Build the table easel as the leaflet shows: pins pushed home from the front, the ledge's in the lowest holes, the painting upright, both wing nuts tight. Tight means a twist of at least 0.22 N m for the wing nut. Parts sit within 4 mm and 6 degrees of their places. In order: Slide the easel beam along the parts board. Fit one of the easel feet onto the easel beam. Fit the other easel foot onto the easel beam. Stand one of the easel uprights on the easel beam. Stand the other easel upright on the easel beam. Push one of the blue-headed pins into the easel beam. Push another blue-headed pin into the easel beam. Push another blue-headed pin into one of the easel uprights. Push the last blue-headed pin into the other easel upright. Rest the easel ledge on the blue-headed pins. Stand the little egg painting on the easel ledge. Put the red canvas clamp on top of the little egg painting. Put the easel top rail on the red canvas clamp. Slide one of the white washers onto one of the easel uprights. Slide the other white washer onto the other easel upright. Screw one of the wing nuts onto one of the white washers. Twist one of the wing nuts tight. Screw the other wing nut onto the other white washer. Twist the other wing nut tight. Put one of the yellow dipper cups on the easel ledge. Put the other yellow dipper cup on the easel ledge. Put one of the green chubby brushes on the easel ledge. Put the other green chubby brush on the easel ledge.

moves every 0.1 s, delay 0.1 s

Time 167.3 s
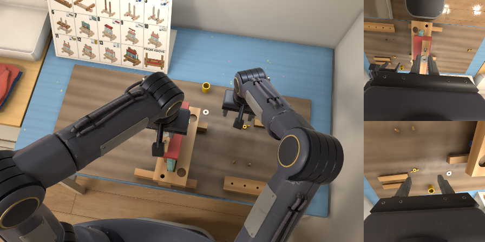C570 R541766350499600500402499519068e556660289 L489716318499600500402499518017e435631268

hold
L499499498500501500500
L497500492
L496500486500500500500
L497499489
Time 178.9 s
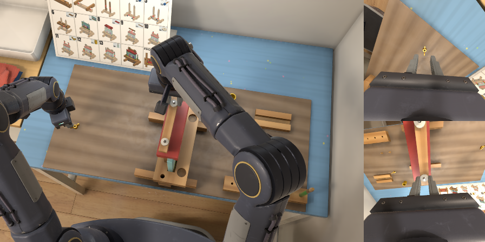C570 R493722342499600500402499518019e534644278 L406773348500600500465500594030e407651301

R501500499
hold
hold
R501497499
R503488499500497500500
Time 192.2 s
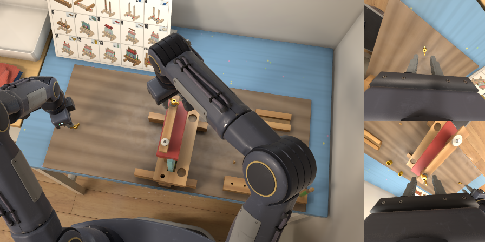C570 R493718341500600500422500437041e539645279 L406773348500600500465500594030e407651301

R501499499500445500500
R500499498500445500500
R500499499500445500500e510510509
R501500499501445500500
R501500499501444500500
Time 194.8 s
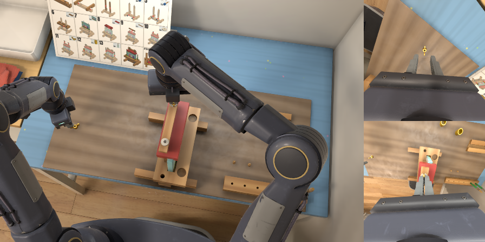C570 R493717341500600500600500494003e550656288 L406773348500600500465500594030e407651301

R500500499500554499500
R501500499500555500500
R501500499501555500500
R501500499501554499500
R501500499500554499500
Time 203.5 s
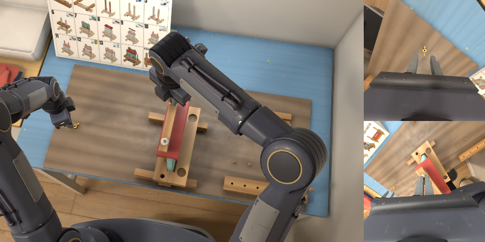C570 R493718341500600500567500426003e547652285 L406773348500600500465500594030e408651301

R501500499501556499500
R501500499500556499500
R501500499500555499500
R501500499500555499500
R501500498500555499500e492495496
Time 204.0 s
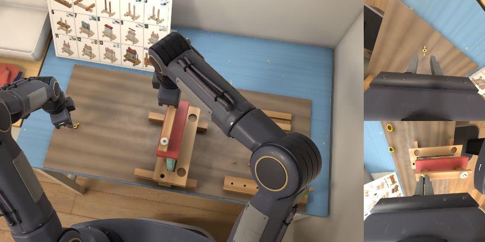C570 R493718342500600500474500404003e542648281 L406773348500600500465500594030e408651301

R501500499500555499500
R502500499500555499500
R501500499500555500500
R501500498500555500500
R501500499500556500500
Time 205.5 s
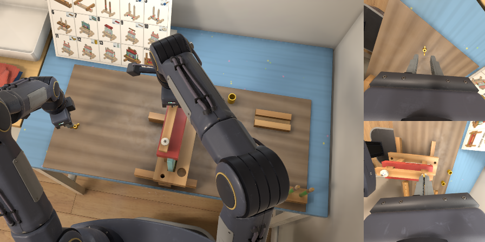C570 R493718342499600500511500599003e526640273 L406773348500600500465500594030e408651301

R501500498500523499500
hold
hold
hold
R501500499500500499538
hold
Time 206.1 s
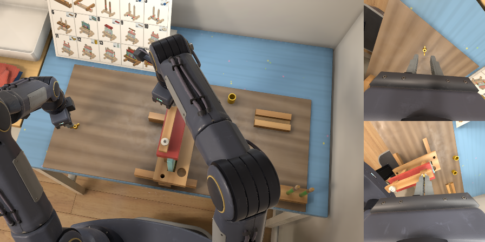C570 R493718341500600500548500588003e523639271 L406773348500600500465500594030e408651301

hold
hold
hold
hold
hold
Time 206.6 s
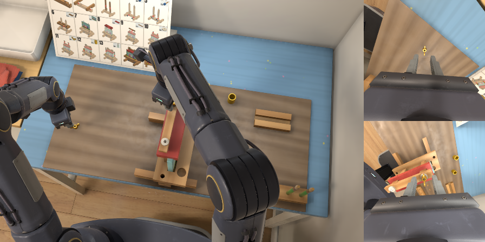C570 R493718342500600500548500588041e523640272 L406773348500600500465500594030e408651301

hold
R501499499500489500500
R501499499500468501500
R501499499500452501500
R501500498500445500500
R501500498500445500500
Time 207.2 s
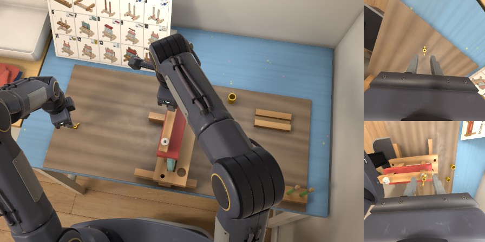C570 R493718342500600500511500599041e525640273 L406773348500600500465500594030e408651301

R501499499500445500500
R501499499500445500500e514506508
R500499499500445500500
R501500498500445500500
R501500499500445500500
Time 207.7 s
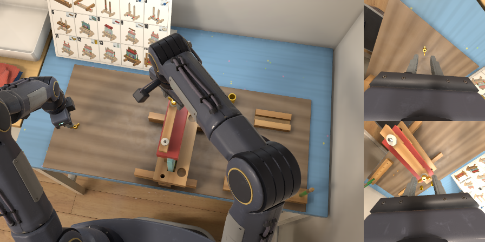C570 R493718342500600500422500563041e532642276 L406773348500600500465500594030e408651301

R501500499500444500500
R500499499500445500500
R500499498500444500500
R501499498499445500500
R501500499499445500500
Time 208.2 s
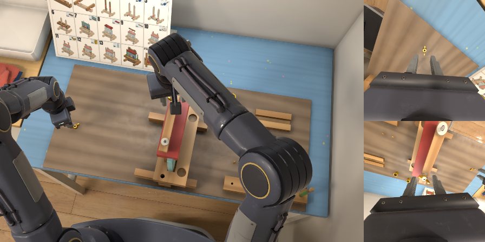C570 R493718342500600500402500479041e537645278 L406773348500600500465500594030e408651301

R501500500500445500500
R500500499500444500500
R500499498500446500500e511508508
R501499498500445500500
R501499499500445500500
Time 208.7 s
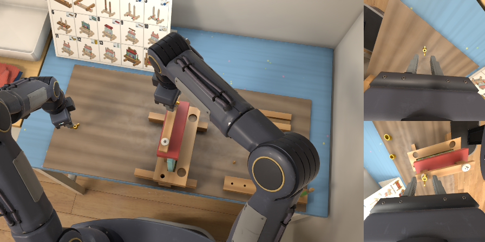C570 R493718342501600500465500406041e542648282 L406773348500600500465500594030e408651301

R501500499500445500500
R500499499500445500500
R501499498500444500500
R501500499500445500500
R500500499500444501500e510513509
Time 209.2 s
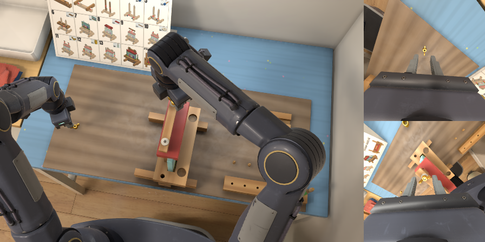C570 R493718341501600500567499426041e547652285 L406773348500600500465500594030e408651301

R500500499500444501500
R501499499500444500500
R500499498500445500500
R500499499500456500500
R500500499500478500500
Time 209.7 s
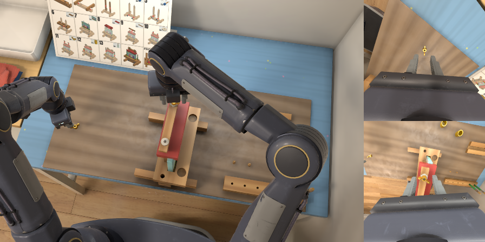C570 R493718342500600500599500516041e551658289 L406773348500600500465500594030e408651301

hold
hold
R501499498500500500460
hold
hold
hold
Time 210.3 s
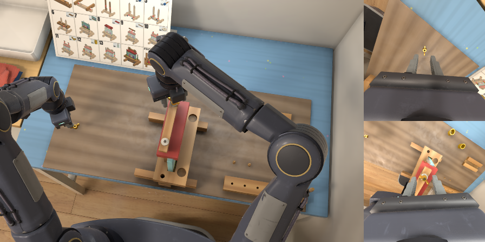C570 R493718341500600500594500535038e551659289 L406773348500600500465500594030e408651301

hold
hold
hold
hold
R501499498500503500500
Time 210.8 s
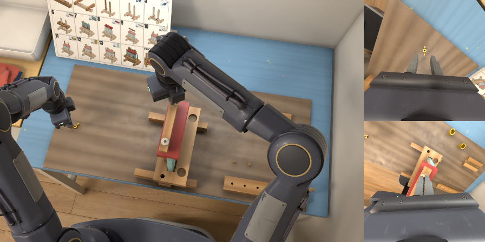C570 R493718341500600500594500535003e551659289 L406773348500600500465500594030e408651301

R501499498500521500500
R501499498501542500500e496494496
R500499499501554500500
R500499499500556500500
R501499499501556499500
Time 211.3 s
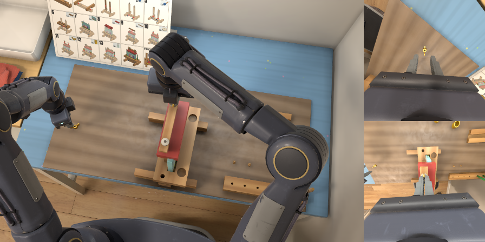C570 R493718341500600500597500478003e550656288 L406773348500600500465500594030e408651301

R501499499501556499500
R501499499501555499500
R501499499501556499500
R501499499501555499500
R502499499500556499500
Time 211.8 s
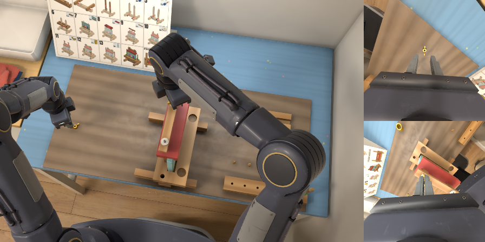C570 R493718341500600500533500406003e546651284 L406773348500600500465500594030e408651301

R502499499500556499500e491494497
R501499499500555498500
R501499499500556498500
R501499499500556499500
R501499498500556499500
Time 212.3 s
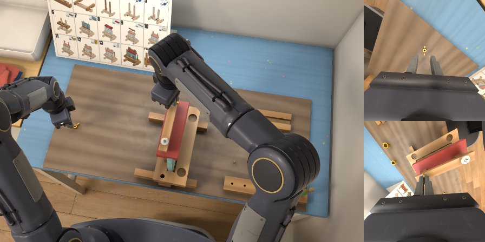C570 R493718341500600500439500421003e541647281 L406773348500600500465500594030e408651301

R501499498500556499500
R501499498500556499500
R501499499500555500500
R501499499500556500500
R501499499500555500500
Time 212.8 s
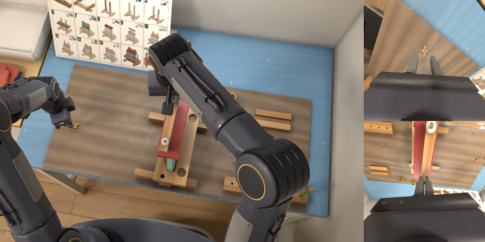C570 R493718341500600500400500508003e535643277 L406773348500600500465500594030e408651301

R501499499500556500500e491497497
R501499499500555500500
R501499499500555499500
R501499499501556499500
R501499498501556499500
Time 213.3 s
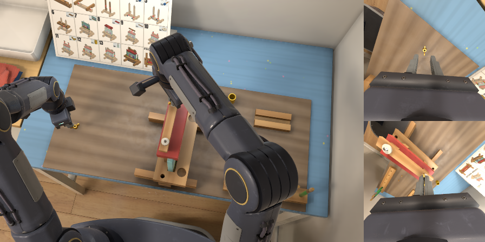C570 R493718341500600499453501588003e530641275 L406773348500600500465500594030e408651301

R501499498501556499500
R501499499500556499500
R501499499500552499500
R501499499500533499500
hold
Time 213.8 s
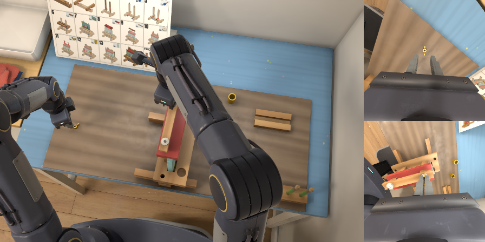C570 R493718341499600500544500590003e524639272 L406773348500600500465500594030e408651301

R502499498500502499500
hold
hold
R501499499
hold
R501499499500500499538
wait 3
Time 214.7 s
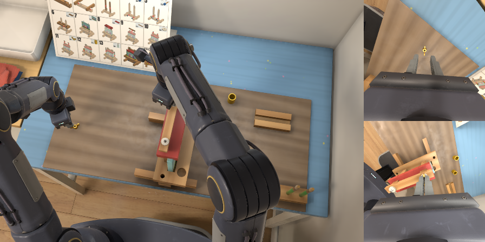C570 R493718341499600500549500587003e523639271 L406773348500600500465500594030e408651301

hold
hold
hold
hold
R501500498500489500500
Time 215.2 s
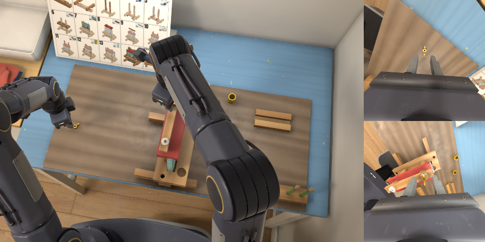C570 R493718341500600500549500587041e523639271 L406773348500600500465500594030e408651301

R501500498499468500500
R501499499499451500500e514504508
R501499499500444500500
R501499499500443501500
R500500498500444501500
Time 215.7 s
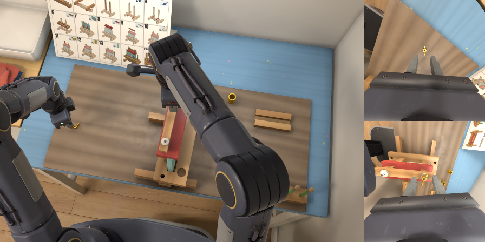C570 R493718341500600500490500600041e527640273 L406773348500600500465500594030e408651301

R501500499500443500500
R501499499500444500500
R501499499500444500500
R501499498500443500500
R501500498500443500500
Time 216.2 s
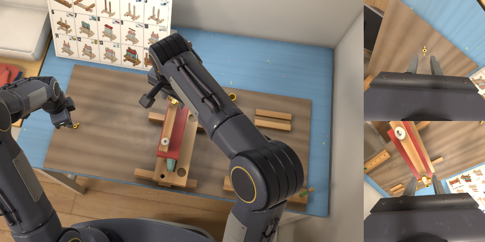C570 R493718341500600500411500545041e533642276 L406773348500600500465500594030e408651301

R500500499499443500500
R500500499500455500500
R500499499500477500500
hold
R501499499500500500500
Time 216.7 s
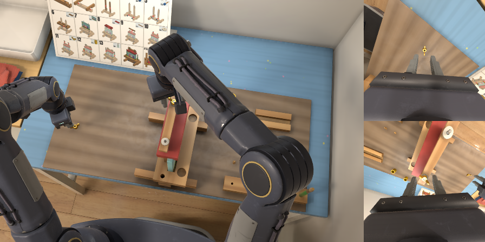C570 R493718341500600500406500466041e537644278 L406773348500600500465500594030e408651301

hold
hold
R500499498500500500460
hold
hold
hold
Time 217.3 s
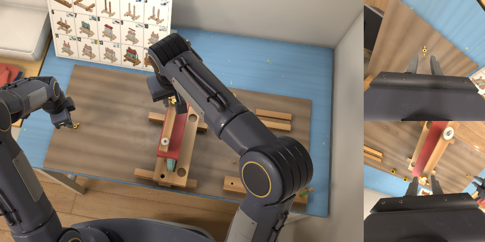C570 R493718341501600499406500466032e537644278 L406773348500600500465500594030e408651301

hold
hold
hold
hold
R501500499500511500500
R501500499500532500500e496500499
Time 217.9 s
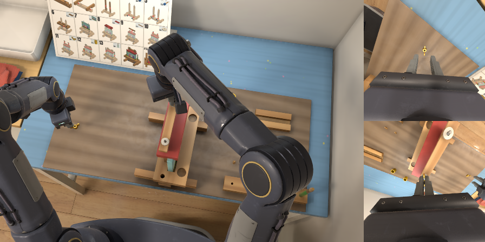C570 R493718341501600499406500467003e537644278 L406773348500600500465500594030e408651301

R501500499501549500500
R501500499501556499500
R501500499501557499500
R501501499501558499500
R501501499501557499500
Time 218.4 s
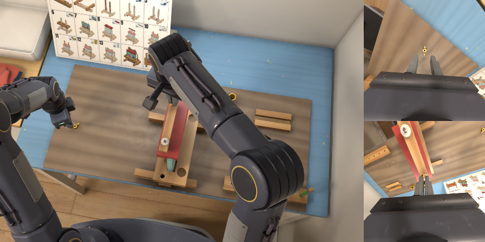C570 R493718341500600499415501552003e533643276 L406773348500600500465500594030e408651301

R502501499501557499500
R502501499501557499500
R502502499501557499500
R501502499501556498500
R502502499500556498500e488498498
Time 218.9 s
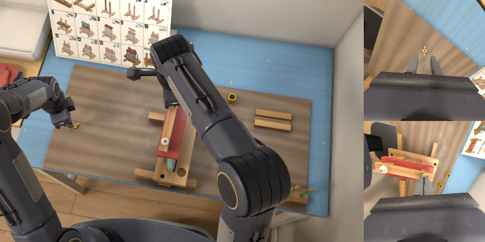C570 R493718341499600500500500600003e527640273 L406773348500600500465500594030e408651301

R502502499500545498500
R502502498500523499500
hold
hold
R502502498499501499500
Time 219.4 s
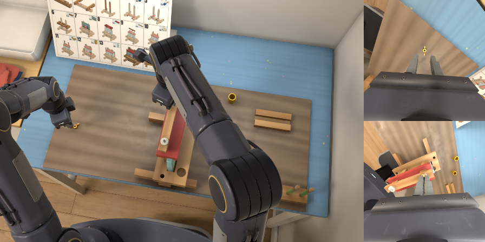C570 R493718341499600501548500588003e524639272 L406773348500600500465500594030e408651301

hold
hold
R502502498499514499500
R502502498499525499500
R502502498500520499500
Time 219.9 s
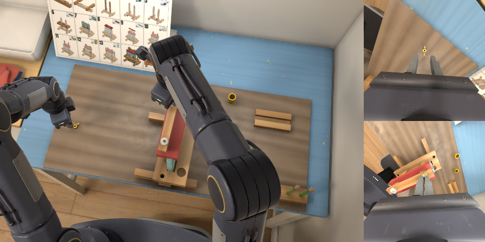C570 R493718341499600500558500581003e523639271 L406773348500600500465500594030e408651301

hold
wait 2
R502502498499501499539
hold
hold
R502502498
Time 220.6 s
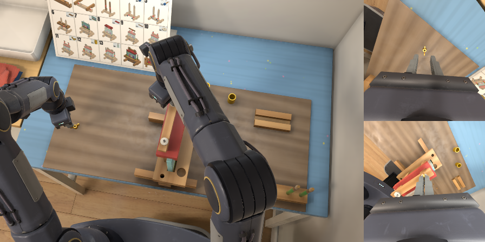C570 R493718341500600500568500574003e522639271 L406773348500600500465500594030e408651301

hold
hold
hold
hold
R501493499 L501505499500498500500
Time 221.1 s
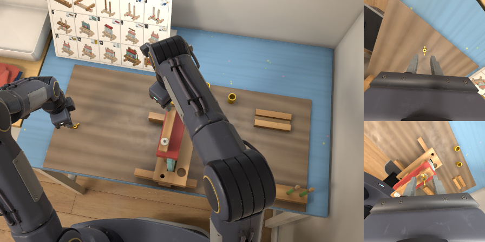C570 R493719341501600500568500573042e521639271 L406773348500600500465500594030e408651301

R501481499500498500500 L501516500500495500500
R502476501499493500500 L501525500500494500500
R504482503499486499500 L501528500500496500500
R507491506498482498500 L501525500
R508494508498480497500 L501520500
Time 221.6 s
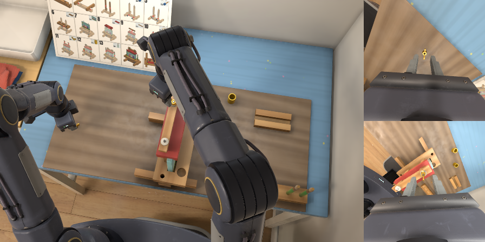C570 R494712342501600499560500580042e522639271 L406782348500600500459500591030e408657307

R509495510499480497500 L500513499
R509498510499480497500
R510501510499480497500
R510503510499480497500
R511506510499480497500
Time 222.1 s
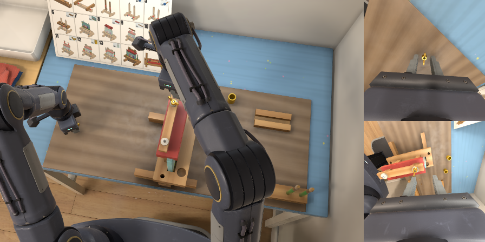C570 R498710348507600498529500596042e522642276 L406788348500600500459500591030e408661310

R510507510500480497500
R509509509500480497500
R509509508500480498500
R509511509501480497500
R509511509501480497500
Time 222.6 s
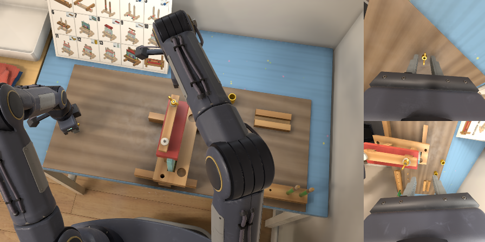C570 R503714353513599500493501600042e523645280 L406788348500600500459500591030e408661310

R507512508501480497500
R508512508501480497500
R508512508501481497500
R508513508501480498500
R507513508502480498500
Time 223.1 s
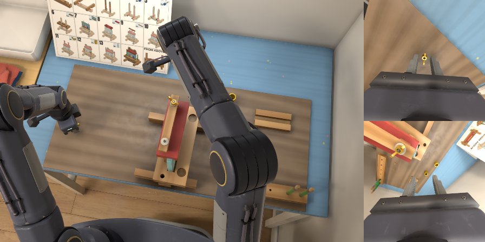C570 R506720358517598507461500592042e525647283 L406788348500600500459500591030e408661310

R507513508502480498500
R506512508502481498500
R506513508502481498500
R506513508503480498500
R506514507503480498500
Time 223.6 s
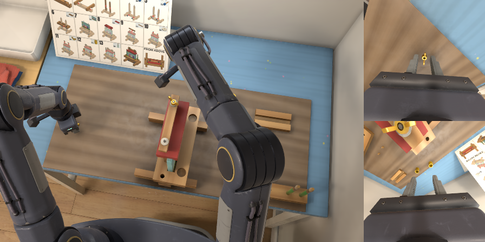C570 R510728363516597516429501570042e528648284 L406788348500600500459500591030e408661310

R506513507503480499500e513505504
R506514507503480499500e514506505
R505514508503480499500
R504514507503480499500
R505514507503481499500
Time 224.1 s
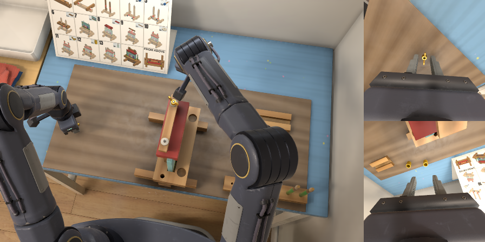C570 R512736368511596526408500540042e534650285 L407788348500600500459500591030e408661310

R505513507503481499500
R505514507503480499500
R504514507503480500500
R504514507503480501500
R504514507504480501500
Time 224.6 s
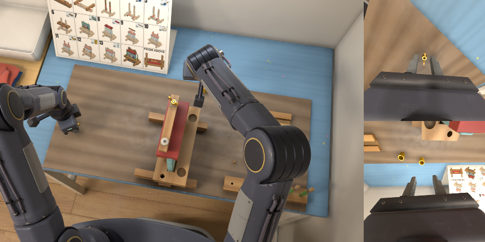C570 R514744372502594533400501505042e541653288 L406788348500600500459500591030e408661310

R504514506504481500500
R504514506503480500500
R503514506503480501500
R504514506503480502500
R503514505503480502500
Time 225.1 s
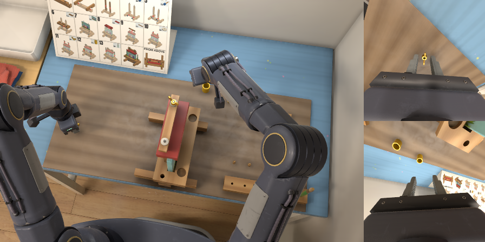C570 R516751376488592537405500469042e551660291 L406788348500600500459500591030e408661310

R504513506503480501500
R503514505503480501500
R503515505503480502500
R503514505502480502500
R503514505502480502500
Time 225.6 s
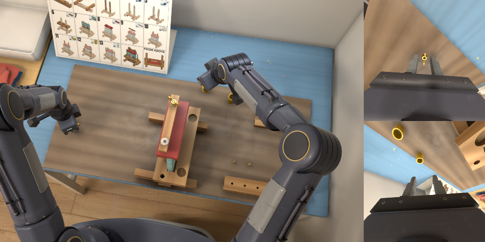C570 R517759379473590534422500437042e562672295 L407788348500600500459500591030e408661310

R503514504502480503500
R503514504502481503500
R503513503502481502500
R502511502502483502500
R502507501502487502500
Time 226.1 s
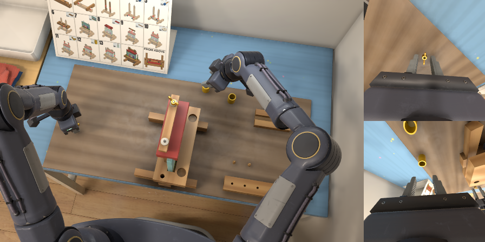C570 R519766382460588526446500416042e569688298 L407788348500600500459500591030e408661310

R501503500
hold
hold
hold
hold
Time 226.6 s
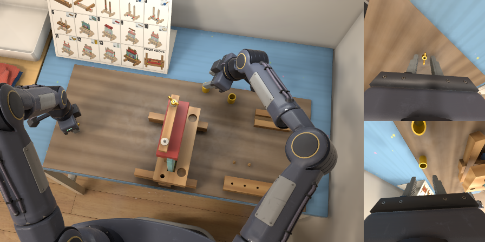C570 R519769383455587521458500409042e570693299 L407788348500600500459500591030e408661310

hold
L501499500
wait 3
L500500499500500500470
hold
L500499499
hold
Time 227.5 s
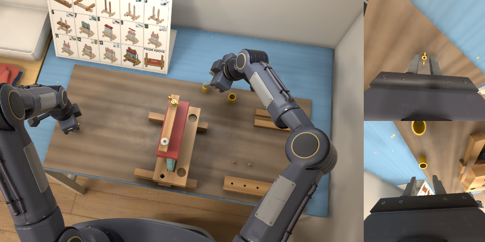C570 R519769383455587521458500409042e570693299 L407788349500600500459500591019e408661310

hold
hold
L504492497500498500500
L512479495500495500500
L522468493500492500500
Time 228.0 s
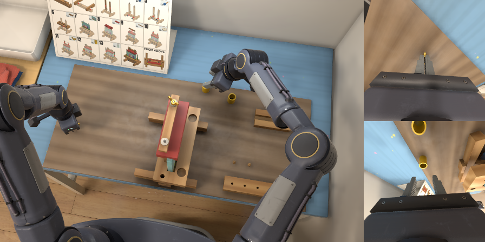C570 R519769383455587521458500409042e570693299 L408786348500600500457500590003e409660310

L531462490500489500500
L535462488500488500500
L537462488500488500500
L537463489500488500500
L536463489499488500500
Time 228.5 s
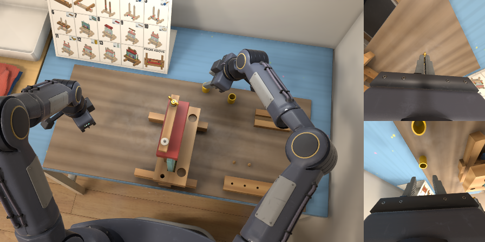C570 R519769383455587521458500409042e570693299 L423769344500600500442499581003e418646298

L536462489499487500500
L537462489500487499500
L537462488500488500500
L537462488500488500500
L538462489500488500500e512490477
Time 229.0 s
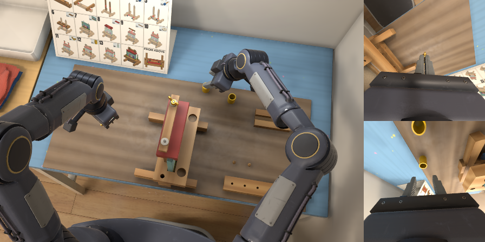C570 R519769383455587521458500409042e570693299 L444748338500600500424500565003e425637284

L537464489499488499500
L538464488500488499500
L537465487500488500500
L538466485500488500500
L540467484500487500500
